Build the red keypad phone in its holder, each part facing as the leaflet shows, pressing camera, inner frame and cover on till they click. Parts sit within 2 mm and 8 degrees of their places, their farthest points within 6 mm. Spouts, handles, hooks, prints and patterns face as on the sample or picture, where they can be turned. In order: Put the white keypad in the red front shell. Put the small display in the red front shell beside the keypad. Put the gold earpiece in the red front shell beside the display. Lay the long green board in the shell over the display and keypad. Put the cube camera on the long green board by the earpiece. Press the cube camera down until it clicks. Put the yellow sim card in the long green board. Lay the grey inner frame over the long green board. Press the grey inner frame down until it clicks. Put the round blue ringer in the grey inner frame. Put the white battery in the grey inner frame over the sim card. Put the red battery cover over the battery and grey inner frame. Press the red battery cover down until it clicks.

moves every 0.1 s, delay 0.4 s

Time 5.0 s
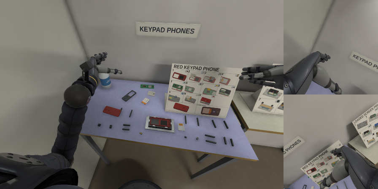C546 R597561334429545555568523569096t515488623i521606624m504606625r487607622l472604602e630592236 L469566362563529572564534431096t515512623i521394624m504394625r487393622l472396602e421628278 E517545

hold
Lm500502500
Li498500500m500519499r500511501l500502501
Li496500500m500544485r500542494l502524507
Li495500500m501555462r502563467l506554496
Lm502540457r503550448l507560468
Li498500500m502517470l505537455
Ll501511465
Lm500501494l500500486
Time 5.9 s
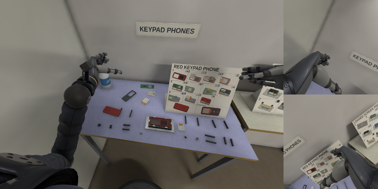C546 R597561334429545555568523569096t515488623i521606624m504606625r487607622l472604602e630592236 L469566362563529572563534431085t515512623i518395624m504429617r487424620l473412608e421628278 E517545

Lt500499500i500501500m500500495r500499495l500499494
L501495501t500491501i500509501
L502487501500500501500t500486501i500512501
L513482500497502507500t500486499i500515495
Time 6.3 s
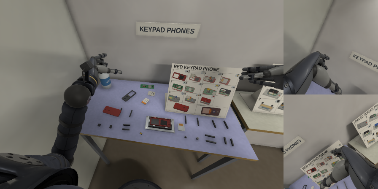C546 R597561334429545555568523569096t515488623i521606624m504606625r487607622l472604602e630592236 L469566362563529572564534431071t515512623i515395624m506457579r490461571l478462564e421628278 E517545

L529480498493505516500t500488493i500514489
L541484497491507523500t500487485i500514483
L548490497489509527500t501490485i500504493
L550494500488511528500t500496491i500503494
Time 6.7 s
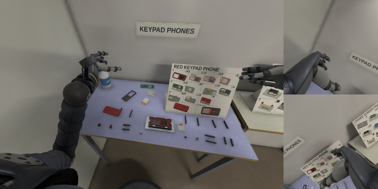C545 R597561334429545555568523569096t515488623i521606624m504606625r487607622l472604602e630592236 L470563363563530572563535431055t515501624i515406625m506457574r490460566l479461560e422627282 E517545

L549495506487513527500t499498498i500501500
L545496515486515526500t500493500i501508498m500500498r500500498l500500498
L540496525485517525500t500497499i500502499m500500499r500500499l500500499
L535497535484517523500t501492498i501506498m500500498r500500498l501500498
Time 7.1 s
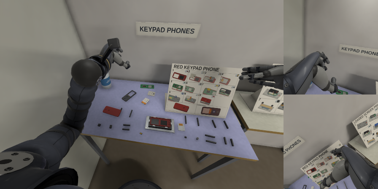C546 R597561334429545555568523569096t515488623i521606624m504606625r487607622l472604602e630592236 L488558361554560559540543419032t516486609i515420611m506457574r490460566l479461560e427611308 E517545

L532498542483517521500t500502498i500497499m500500501r500500501l501500501
L529507544483518519500l500500501
L526520543484517516500
L519539533488512510500t500502500
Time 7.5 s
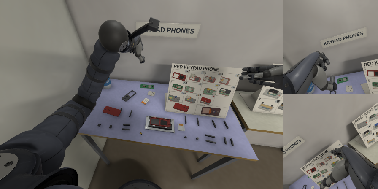C546 R597561334429545555568523569096t515488623i521606624m504606625r487607622l472604602e630592236 L506558368534588532504532405025t516481608i516426609m506457573r490460565l478461559e442591325 E517545

L510556519493506505500
L503567508e490536491
L500569503500501499500
L499568500
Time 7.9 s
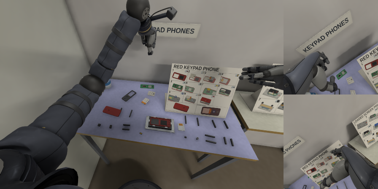C546 R597561334429545555568523569096t515488623i521606624m504606625r487607622l472604602e630592236 L517564385512599501475504403028t516483607i516423608m506457574r490460566l478461559e454574331 E517545

L500568500
L500567500
L500565499
L500558500
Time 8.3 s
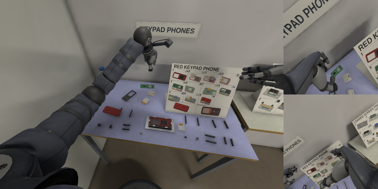C546 R597561334429545555568523569096t515488623i521606624m504606625r487607622l472604602e630592236 L519592388509600497470499404028t516483607i516423608m506457574r490460566l478461559e453585328 E517545

L499548500
L500534500
L500521499
L500511499
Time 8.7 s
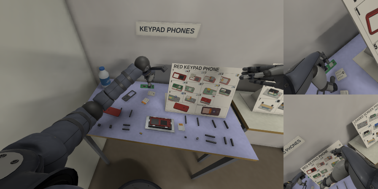C546 R597561334429545555568523569096t515488623i521606624m504606625r487607622l472604602e630592236 L519621388509600497470500404028t516483607i516423608m506457574r490460566l478461559e448600320 E517545

hold
hold
L500500500
L501505500e499499500
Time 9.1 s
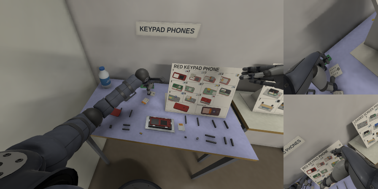C546 R597561334429545555568523569096t515488623i521606624m504606625r487607622l472604602e630592236 L519634388509600497470500404028t516483607i516423608m506457574r490460566l478461559e447607316 E517545

L503511500500499500500e500501499
L502515500
L502517499
L501513500
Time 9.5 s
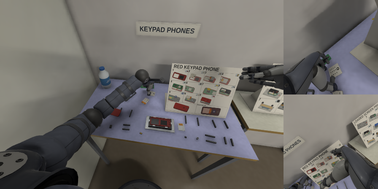C546 R597561334429545555568523569096t515488623i521606624m504606625r487607622l472604602e630592236 L519635388509600497471500404028t516483607i516423608m506457574r490460566l478461559e447607315 E517545

L501507500
L500506500
hold
hold
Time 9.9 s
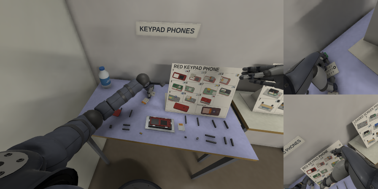C546 R597561334429545555568523569096t515488623i521606624m504606625r487607622l472604602e630592236 L520641388509600497471500404028t516483607i516423608m506457574r490460566l478461559e448608314 E517545

L500504500t501495500i500505500
hold
L500503500i501505500
L500503500t501497500i501504500
Lt500500499i500502500
Lt500498500i500503499m500500497r500500497l501500498
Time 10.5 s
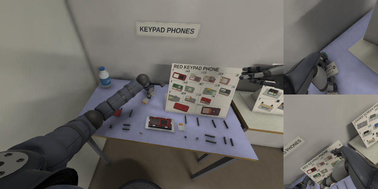C545 R597560334429545555568523569096t515488623i521606624m504606625r487607622l472604602e630592237 L520641388509600497471500404027t516483606i516424608m506457574r490460566l478461559e448609315 E517545

hold
Lt500497500i500503499m500500497r500500497l501500497
Lm500500497r500500497
Lm500500497r500500497l500500498
L500502500m500500497r500500497l500500498
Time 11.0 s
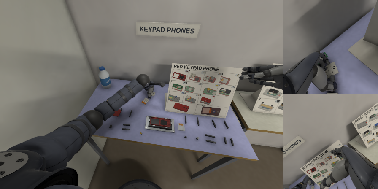C545 R597561334429545555568523569096t515488623i521606624m504606625r487607622l472604602e630592237 L520641388510600497471500404023t516480606i517428607m506457572r490460564l479461558e448609314 E517545

L500500500
L500496500m500500497r500499498l500499498
L500489500
L499481498501500500500t500496499i500505499m500499498
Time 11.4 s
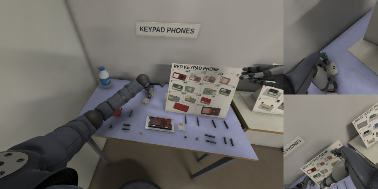C545 R597560334429545555568523569096t515488623i521606624m504606625r487607622l472604602e630592237 L520641388509600497471500404022t516479606i517428607m506456568r490460561l479461555e448609314 E517545

L494469489505499500500r499499499l500499499
L487462477509499500500
L479467463515499500500
L474476451519498500500
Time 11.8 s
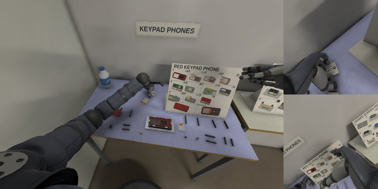C546 R597561334429545555568523569096t515488623i521606624m504606625r487607622l472604602e630592236 L520638388509600497471500404022t516479607i517428607m506456565r490459559l479460553e448608314 E517545

L476485442518498500500
L482490438514498500500e468515470
L497498439503497499500e492514479
L512505441491495499500e518516488
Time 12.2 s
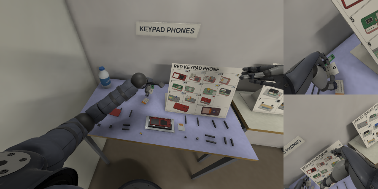C546 R597561334429545555568523569096t515488623i521606624m504606625r487607622l472604602e630592236 L513624376509598515473517405022t516479607i517428607m506456565r490458558l478459553e438610312 E517545

L523510447483495499500
L527513454480495500500
L524517462482496500500
L518519472486497500500
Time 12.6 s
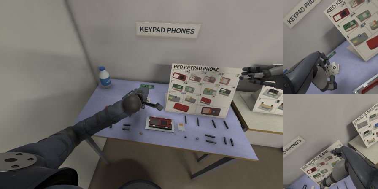C545 R597560334429545555568523569096t515488623i521606624m504606625r487607622l472604602e630592237 L509621351510595528478530407022t516479607i517428607m506456565r490458558l478459553e427618300 E517545

L510517484492499500500
L504514494
L501508499499500500500
L500502500
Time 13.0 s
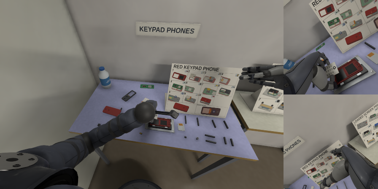C546 R597561334429545555568523569096t515488623i521606624m504606625r487607622l472604602e630592236 L518627332510599504484505401022t516479607i517428607m506456565r490458558l478459553e442625296 E517545

hold
hold
L500502501498499496500
L500504502497499492500
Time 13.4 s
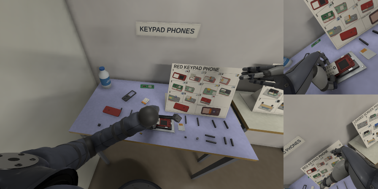C546 R597561334429545555568523569096t515488623i521606624m504606625r487607622l472604602e630592236 L521632329510600499485500401022t516479607i517428607m506456565r490458558l478459553e444627293 E517545

L499505501497499493500
L499503501498499495500
hold
hold
hold
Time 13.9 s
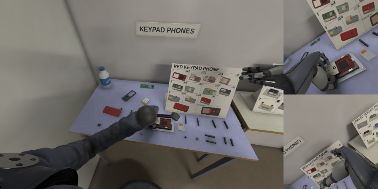C546 R597561334429545555568523569096t515488623i521606624m504606625r487607622l472604602e630592236 L521633329515599496486498401022t516479607i517428607m506456565r490458558l478459553e443628291 E517545

hold
hold
L500501500
L500501500499500500500t500497499i500503500
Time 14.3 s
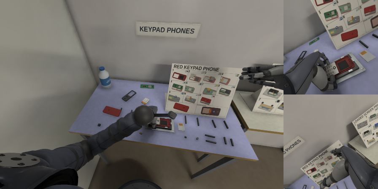C546 R597561334429545555568523569096t515488623i521606624m504606625r487607622l472604602e630592236 L521634329520598495487497401022t516479607i517428607m506456565r490458558l478459553e441628289 E517545

L500501500t500499500i500501500
Lt500501500i500499500
Lt500503500i500498499
Lt499504500i499496500
Lt500503500m500501503r500500502l500500502
Lm500500506r500501504
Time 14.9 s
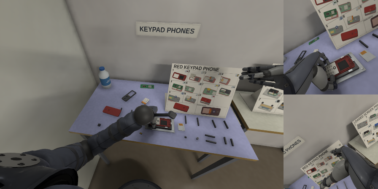C546 R597561334429545555568523569096t515488623i521606624m504606625r487607622l472604602e630592236 L521634329520598494487496401023t516479607i517428608m506456565r490458558l478459553e441629289 E517545

Li500499500m500501507l501502503
L500499500m500500506r500500504l501502503
L500495500r500499503l501501504
L500491500r500500502
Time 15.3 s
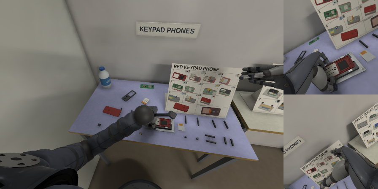C546 R597561334429545555568523569096t515488623i521606624m504606625r487607622l472604602e630592236 L521634329520598494487496401028t516483607i516424608m506456566r490459559l478459554e441629289 E517545

L500487500m500500501r500500502l500500502
L500485500e505495509
L500490500r500501501l500500501
Lr500501501
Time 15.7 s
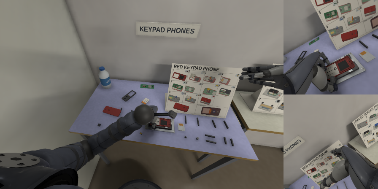C546 R597561334429545555568523569096t515488623i521606624m504606625r487607622l472604602e630592236 L521633329520598494487496401028t516483607i516423608m506456573r490459564l479461558e442628289 E517545

hold
hold
Rm500499500
Ri498500500m500485500r500492501l500499501
